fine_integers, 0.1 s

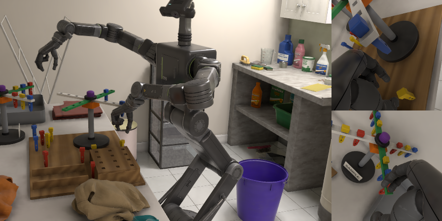R 528 -435 1123, 0 0 -100, 100 0 0, 44, tips 15 18 124, 24 76 126, 6 76 125, -10 40 66, -22 39 60. L 351 69 936, 0 0 -100, -49 87 0, 17, tips 15 -24 125, 15 -69 126, 7 -44 74, -10 -40 66, -21 -39 59. Base. Camera 1043 1523 1542, -51 -81 -30, -85 52 4
52800,-43508,112336,-22166,-22241,-12,4366,1511,1775,12409,2367,7646,12565,618,7637,12524,-968,4004,6576,-2168,3936,5957,35134,6943,93603,8019,-30355,53,1738,1484,-2430,12460,1528,-6944,12556,668,-4394,7385,-997,-3992,6584,-2103,-3917,5945,0,0,0

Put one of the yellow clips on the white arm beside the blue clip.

52798,-43498,112369,-22165,-22241,-12,4422,1465,1704,12487,2358,7711,12567,596,7669,12521,-969,4005,6581,-2137,3935,5909,35185,6899,92956,8166,-30339,-16,1746,1471,-2444,12459,1525,-6906,12551,661,-4414,7351,-1004,-3981,6577,-2135,-3920,5882,-20,-13,1
